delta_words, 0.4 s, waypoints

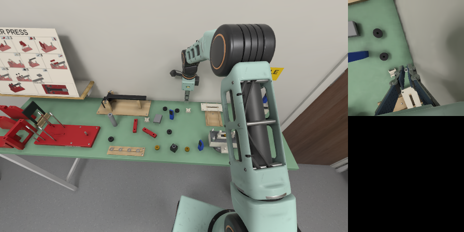R 74 593 622, 2 99 16, 11 -16 98, 10. Base. Camera 653, 0 77 64, 100 0 0

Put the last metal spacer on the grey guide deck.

R right 17 up 84 near 25 tipnear 1 cw 2 tipleft 1 close 10
